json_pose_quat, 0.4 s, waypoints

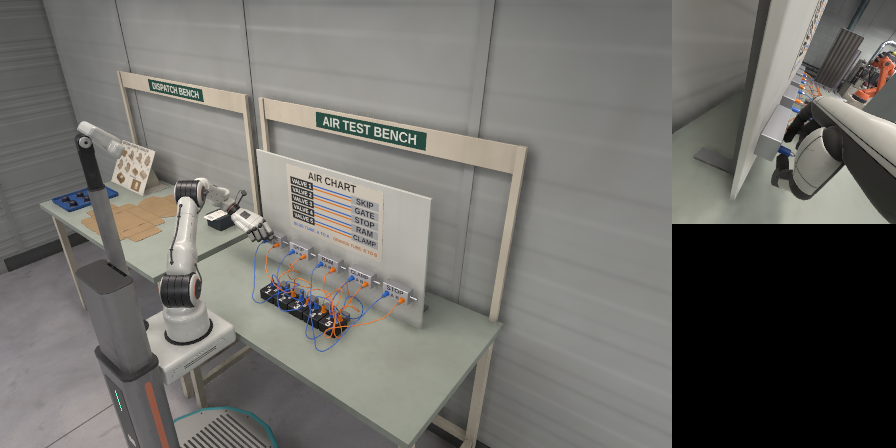R 638 226 989, 28 -20 -94, 0 -98 20, 13, tips 23 43 154, 24 92 156, 9 63 95, -14 59 83, -32 57 76. Base. Camera -578 -1274 2063, 67 58 -46, 65 -76 -2
{"arm": {"position": [0.638, 0.226, 0.989], "rotation": [0.102, 0.984, 0.013, 0.143], "gripper": 0.013, "thumb": [0.023, 0.043, 0.154], "index": [0.024, 0.092, 0.156], "middle": [0.009, 0.063, 0.095], "ring": [-0.014, 0.059, 0.083], "little": [-0.032, 0.057, 0.076]}, "base": [0.000, 0.000, 0.000]}

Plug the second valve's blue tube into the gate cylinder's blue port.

{"arm": {"position": [0.626, 0.233, 1.027], "rotation": [0.104, 0.984, 0.014, 0.142], "gripper": 0.014, "thumb": [0.023, 0.042, 0.154], "index": [0.024, 0.093, 0.156], "middle": [0.009, 0.062, 0.104], "ring": [-0.014, 0.058, 0.092], "little": [-0.030, 0.056, 0.082]}, "base": [0.000, 0.001, 0.000]}
